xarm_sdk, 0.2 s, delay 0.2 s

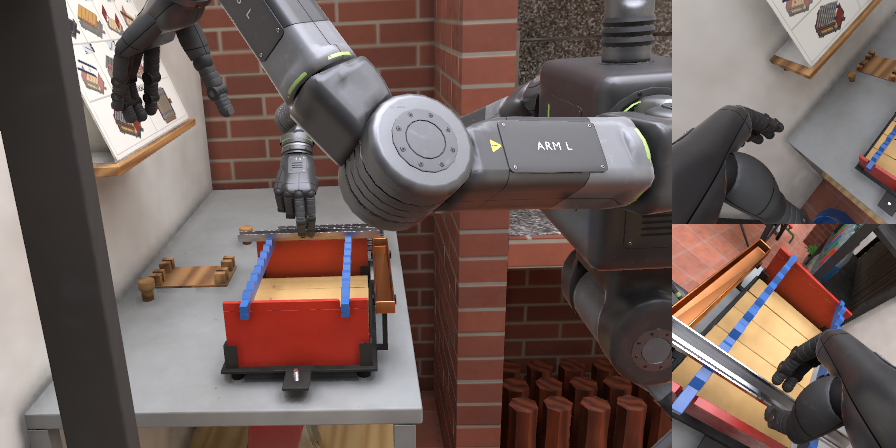R 467 -251 979, 1 -6 -100, -3 100 -6, 22, tips 15 25 124, 22 62 126, 6 62 126, -10 42 56, -22 42 51. L 561 156 1268, -11 -16 -98, -90 43 3, 96, tips 15 12 123, 21 -106 124, 4 -106 125, -13 -107 122, -28 -104 102. Base. Camera 351 899 1364, 5 -95 -31, -100 -4 -5
right.set_servo_cartesian([467.3, -250.9, 979.3, -176.6, 0.5, -178.3])
right.set_gripper_position(194)
right.move_thumb(15.1, 25.0, 124.0)
right.move_index(22.2, 62.1, 125.7)
right.move_middle(6.0, 61.7, 126.1)
right.move_ring(-10.4, 42.4, 56.1)
right.move_little(-22.0, 41.5, 51.1)
left.set_servo_cartesian([561.3, 156.3, 1268.0, 178.1, -11.2, -114.9])
left.set_gripper_position(850)
left.move_thumb(15.1, 12.0, 123.1)
left.move_index(21.1, -105.6, 124.2)
left.move_middle(4.0, -106.2, 125.3)
left.move_ring(-12.5, -106.9, 121.5)
left.move_little(-28.1, -104.4, 102.2)
base.move(0.0, 0.0, 0.0)

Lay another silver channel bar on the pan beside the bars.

right.set_servo_cartesian([467.3, -295.8, 1011.3, -176.8, 0.3, -178.7])
right.set_gripper_position(214)
right.move_thumb(15.0, 27.2, 124.0)
right.move_index(23.0, 64.8, 125.7)
right.move_middle(6.0, 66.7, 125.6)
right.move_ring(-10.4, 40.4, 62.1)
right.move_little(-21.4, 39.4, 54.8)
left.set_servo_cartesian([561.3, 156.8, 1268.0, 178.1, -11.1, -114.9])
